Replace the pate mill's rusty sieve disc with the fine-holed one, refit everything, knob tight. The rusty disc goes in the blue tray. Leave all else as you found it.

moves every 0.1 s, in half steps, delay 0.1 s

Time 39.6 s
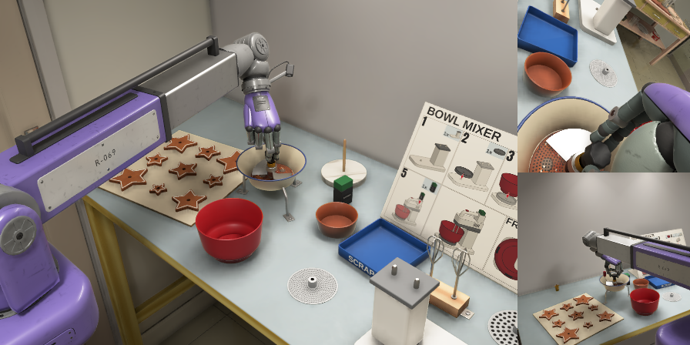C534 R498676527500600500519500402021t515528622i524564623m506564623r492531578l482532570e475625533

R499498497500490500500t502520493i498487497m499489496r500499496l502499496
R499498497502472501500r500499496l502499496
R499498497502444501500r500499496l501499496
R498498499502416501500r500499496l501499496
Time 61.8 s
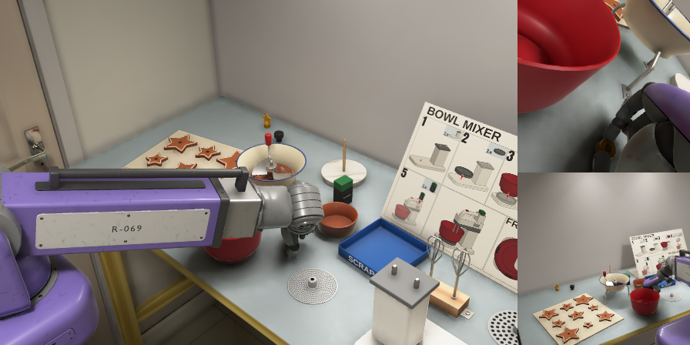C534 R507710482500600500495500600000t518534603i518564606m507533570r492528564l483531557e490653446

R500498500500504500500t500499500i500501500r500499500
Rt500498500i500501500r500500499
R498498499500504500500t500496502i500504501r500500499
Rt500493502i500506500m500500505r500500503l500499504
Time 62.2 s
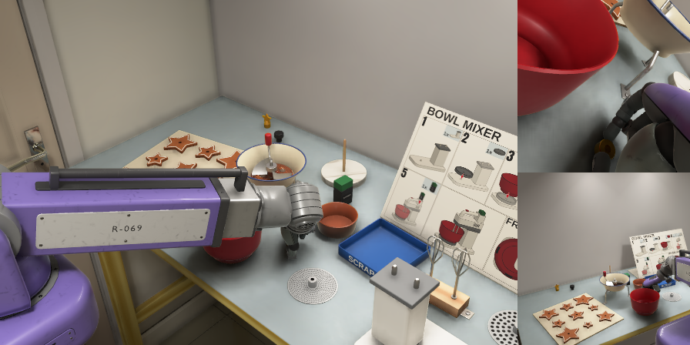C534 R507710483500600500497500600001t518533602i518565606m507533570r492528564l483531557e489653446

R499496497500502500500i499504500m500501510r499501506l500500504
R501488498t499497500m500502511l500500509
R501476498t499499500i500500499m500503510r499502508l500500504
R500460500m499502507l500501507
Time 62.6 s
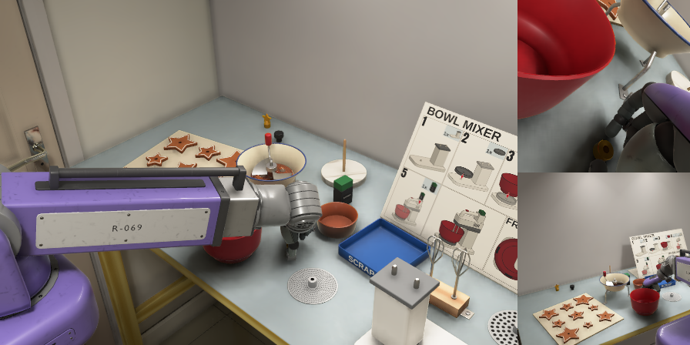C534 R507708482499600500498500600010t518527604i517570606m507534580r492529571l482531563e489652446

R498450499m500501503r500502506l500501506
R498456499m500501503r500501503l500501502
R500468500r500501502l500501502
Rl500501503
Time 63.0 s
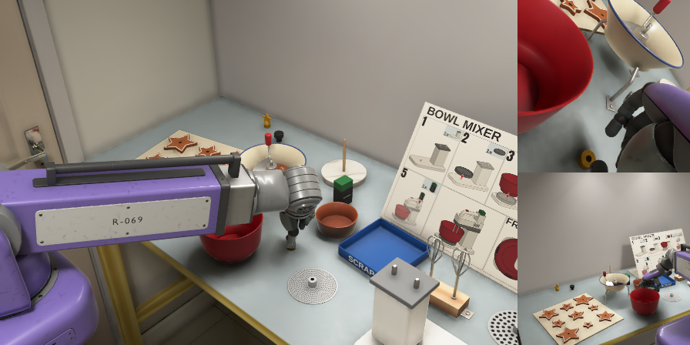C534 R507699482500600500498500600012t517526604i518570605m507536586r491531577l482532568e488644446

R500494500
Rl500500502
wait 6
Rt500499501i499501502
Rt501495506i499508509m499506511
Rt502483514i500520514m498522527
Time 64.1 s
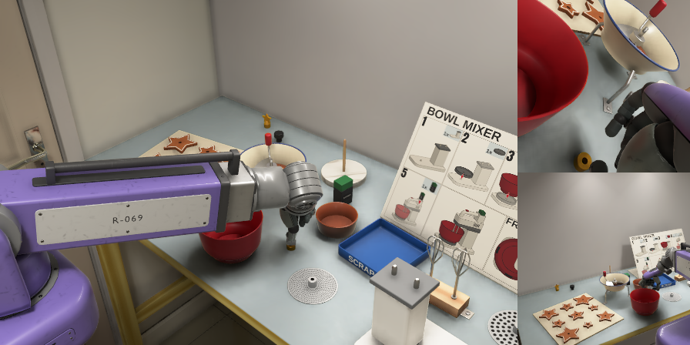C534 R507698482499600500498500600012t517526604i518570606m507536587r491532578l482532570e488643446

Rt500472516i503528511m499552534
Rt499471511i506522505m501560524
Rt497480504
Ri504506499m501523500
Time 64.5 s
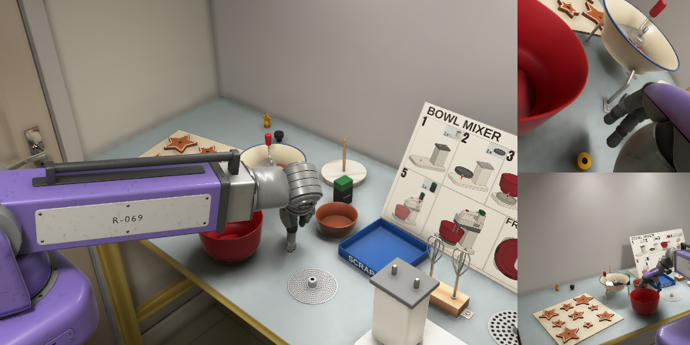C534 R507698482499600500498500600085t518496622i521599620m506591624r491532578l482532570e488643446

hold
Rt499499500
R500492500500502500500t499504500i500498501m500497500
R499478502500506500500t499508500i500494502m500492500
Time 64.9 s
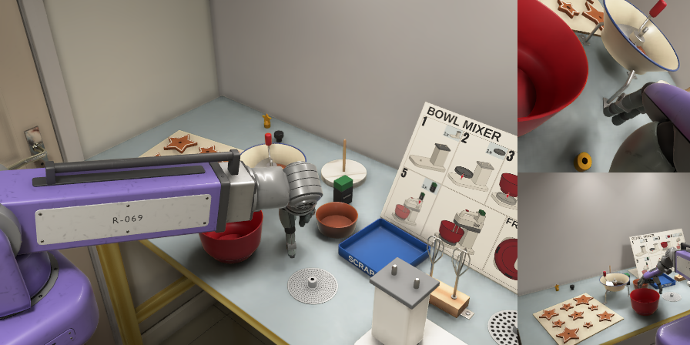C534 R507698482499600500498500600093t516490622i524603619m506605623r491532578l482532570e488643446

R501458510500514500500t499510500i500491503m500490500
R503438523500526500500t500511500i500490503m500489500
R511426543500540500500t500511500i500490502m500489500
R519422561500556500500t500511500i500490501m500489500
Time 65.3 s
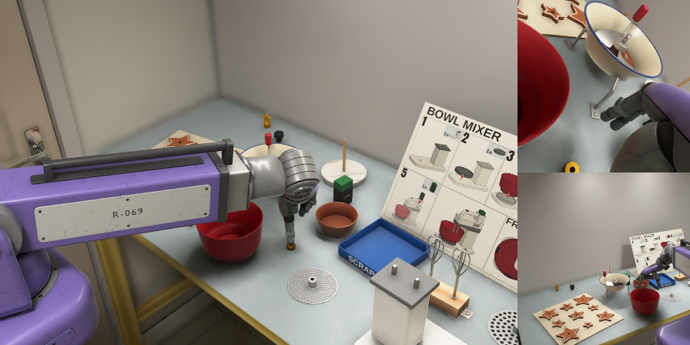C534 R507691485499600500508500600079t515501622i524594622m506595623r491532578l482532570e486637447

R523424577500568500500t500509500i500489501m500489500
R523432582500572500500t500507500i500489500m500489500
R511438584499576497500t500506500i500489500m500489500
R492444585499578497500t500505500i500491500m500494500
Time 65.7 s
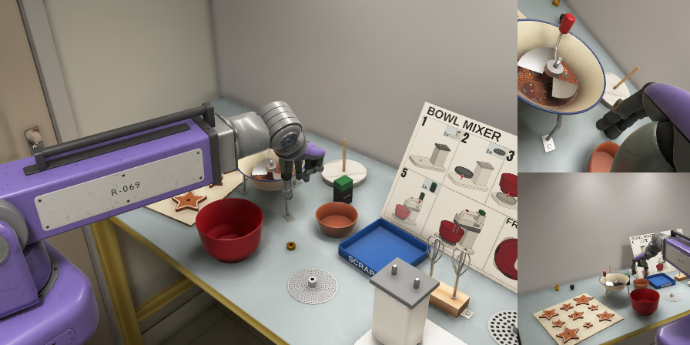C534 R511676499498600500550501587053t515512622i524581623m506581623r491532578l482532570e480625460

R469450584501576498500t500506500i500496500m500494500
R450462582501574498500t500507500i500497500
R442480575501566498500t500498499i500497499m500498499
R446506564501554498500t500503499i500495500m500496499r500499497l501500498
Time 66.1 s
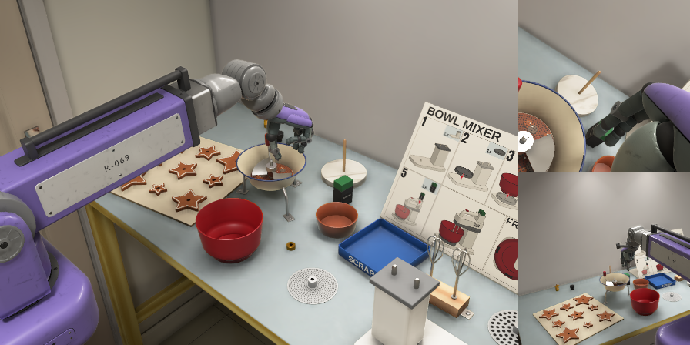C534 R507666516499600499587501549038t515520622i524573623m506572623r491532578l482532570e467617482

R461530545501540498500t500502500i500499500m501500500r500500499l501500500
R478546527500530500500t500501500i500501500l500500501
R490544513500518500500t500503500m500502500
R497530505502510501500
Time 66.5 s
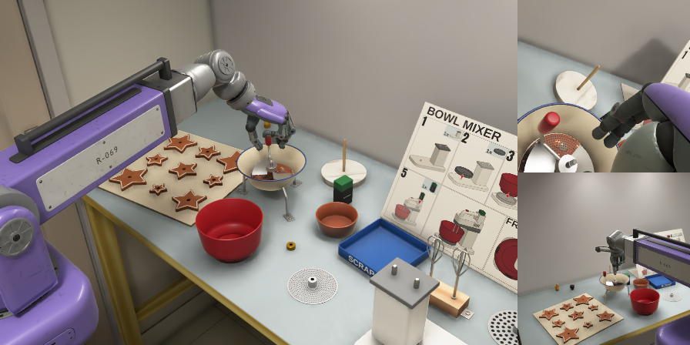C534 R498671527500600500598500520034t515521622i524570623m507571623r491532578l482532570e457621497

R500516500
R501512498500504500500
R502508497
hold
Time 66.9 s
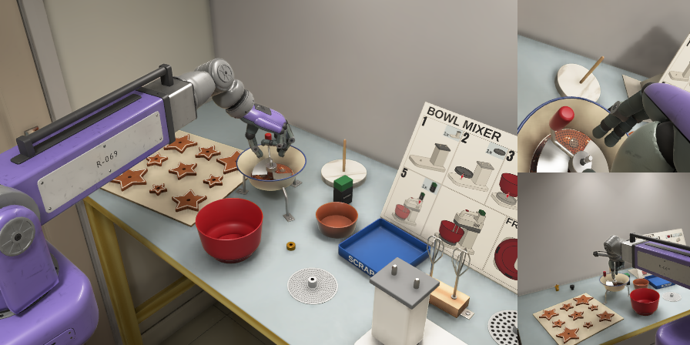C534 R498676528500600500599500515033t515524622i524571623m506572623r491532578l482532570e457625499

hold
hold
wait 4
R499512497502504501500
R499526497502506501500
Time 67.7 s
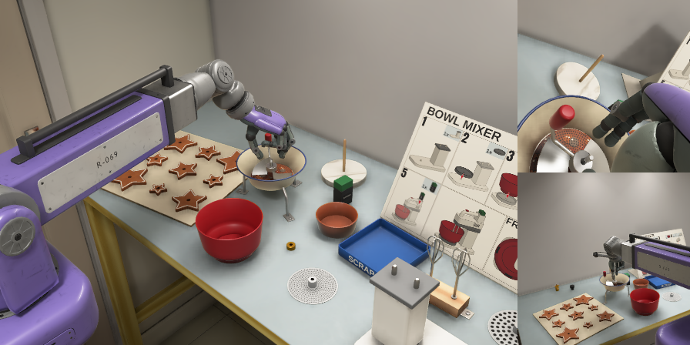C534 R498676527500600500599500514033t515524622i524571623m506572623r491532578l482532570e457626499

R499534497500506500500
R499534497
R499526497
R499516497
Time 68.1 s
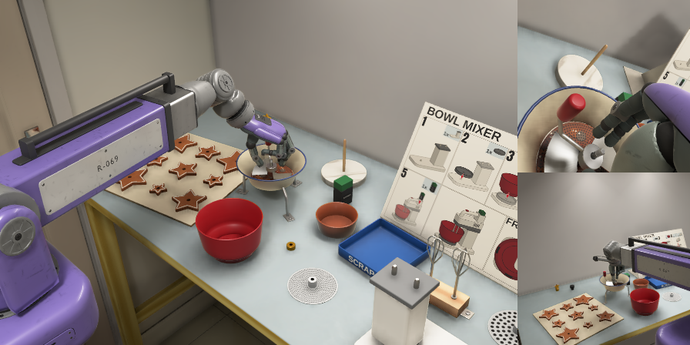C534 R498682527500600500599500511033t515524622i524571623m506572623r491532578l482532570e456631500

hold
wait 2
Rt500503500i500498500m500497500
Rt500505500i500497500m500496500
Ri500497500m500496500
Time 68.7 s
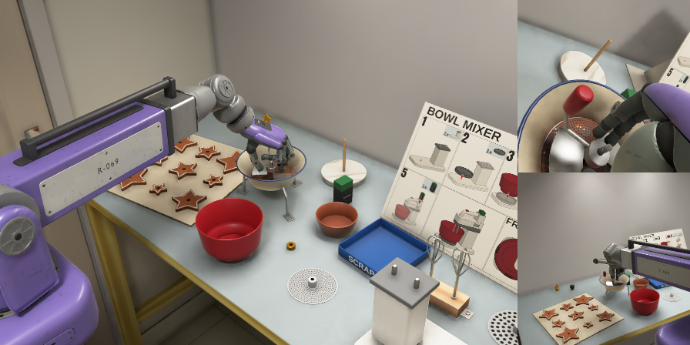C534 R498685527500600500599500511032t515524622i524571623m506571623r491532578l482532570e456632500

Rt499504500i500497500m500496500
Rt499504500i500496500m500496500
Rm500496500
Rt500504500i500496500m500496500
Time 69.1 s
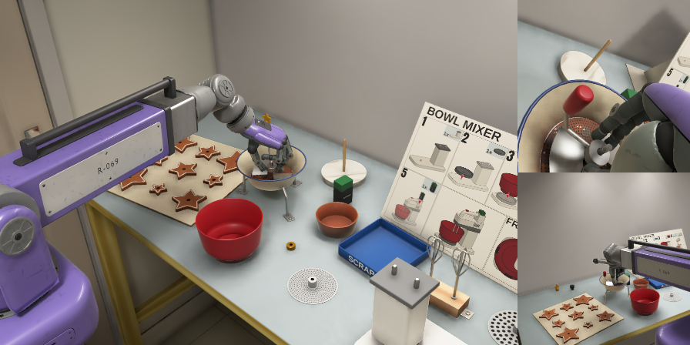C534 R498685527500600500599500511022t515530622i524567623m506566623r491532578l482532570e456632500

Rt500502499i500499500m500499500
Rt501509497i499497499m500497498r500499498l501500498
Rt502515494i499494498m500494497r500499496l502499496
R501494498t502516494i499492498m500492497
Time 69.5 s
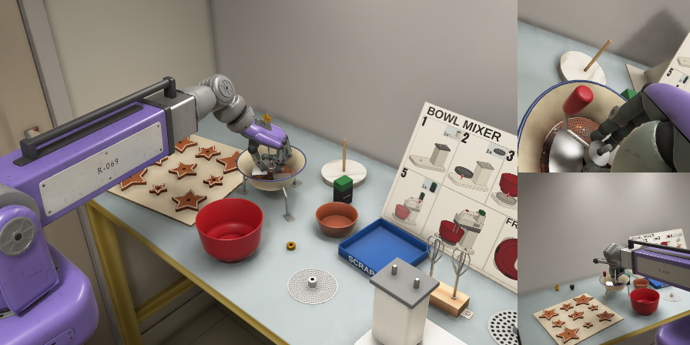C534 R498685527500600500599500511019t515531622i523565623m506565623r491531577l482532569e456632500

R501484498r500499496l502500496
R501468498r500499496l502500496
R501454498r500499496l501499496
R503446506499500502500r500499496l501499496
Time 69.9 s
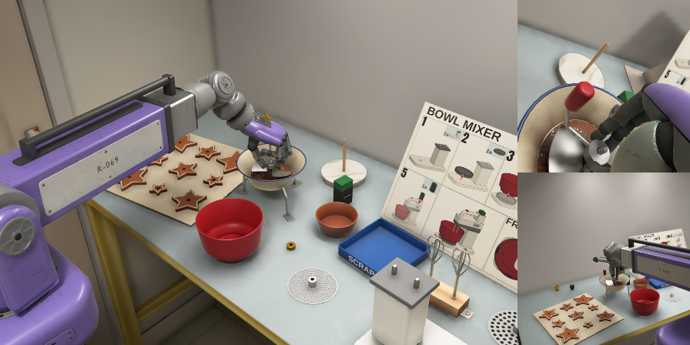C534 R498682527500600500599500511017t515532621i524565623m506564622r492530573l483531564e456630500

R508446518497500501500t501514495r500499496l500499496
R520454543493502501500r500499496
R533470571491502500500i499492498r500499496l500500498
R545488596487502499500r500500496l501501499
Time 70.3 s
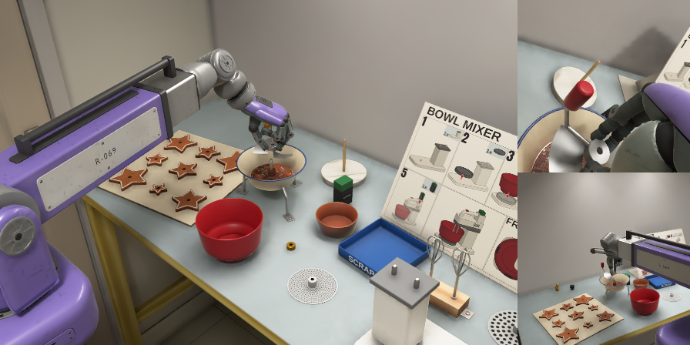C534 R499672531499600498599501510017t515532621i524565623m506564622r492529569l483530559e459621505

R549506605484502500500
R547528604482502499500r500500496l500501499
R543550595480500498500
R536570580480500498500
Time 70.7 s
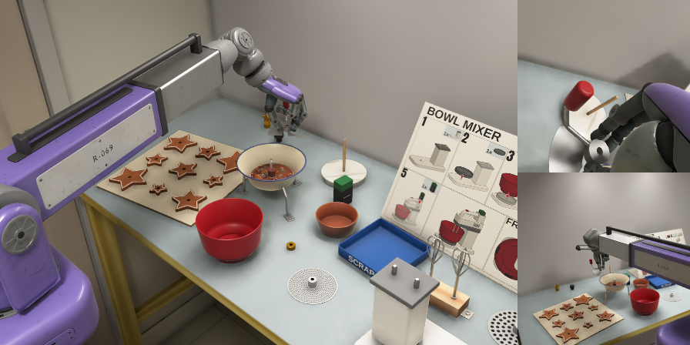C534 R510674554499599485600502508017t515532621i524565623m506564622r492529565l483531557e471625537

R528590561482502499500
R517594539487502499500
R508580518491500500500
R503560506496500500500
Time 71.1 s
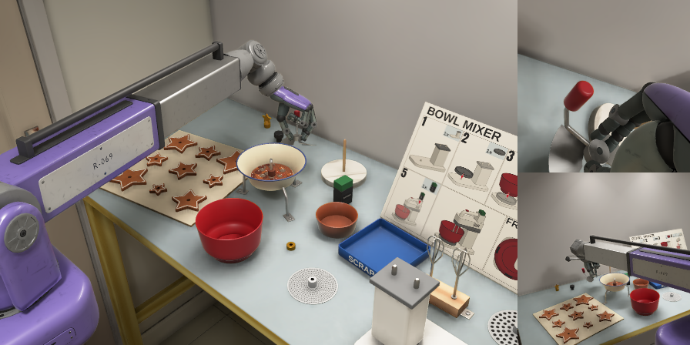C534 R515690565499596473600503507017t515532621i524565623m506564622r492529564l483531557e476637551

R502542501
R501528498500500500500
R499522497
R499516497
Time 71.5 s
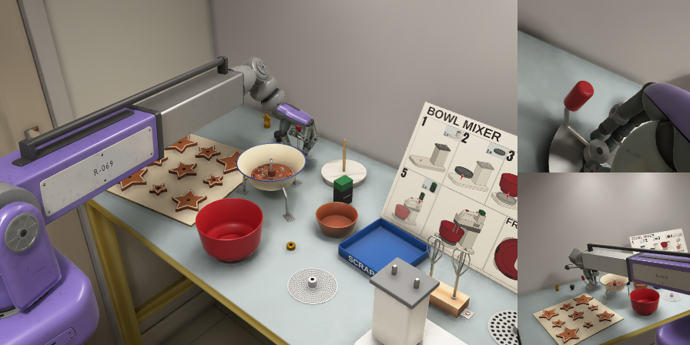C534 R515701566499596471600503507017t515532621i524565623m507564622r492529564l483531557e476648553

R501508498500500500500
R501504498
hold
hold
